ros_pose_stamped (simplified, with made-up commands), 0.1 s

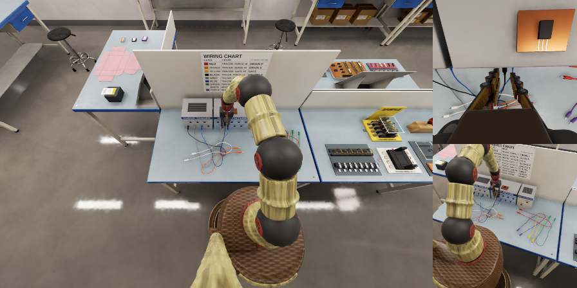R 688 124 122, 2 0 -100, 2 -100 0, 26. Base. Head 0 63. Camera 47 194 1084, 44 0 -90, 0 -100 0
pose: {position: {x: 0.6879, y: 0.1242, z: 0.1219}, orientation: {x: -1.000, y: -0.010, z: -0.008, w: 0.002}}
gripper: {position: 0.0261}
base: {forward: 0.0000, left: 0.0000, turn_left: 0.000}
head: {pan: -0.002, tilt: 1.103}

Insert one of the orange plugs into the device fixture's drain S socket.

pose: {position: {x: 0.6529, y: 0.1170, z: 0.1385}, orientation: {x: -0.999, y: 0.052, z: -0.005, w: 0.001}}
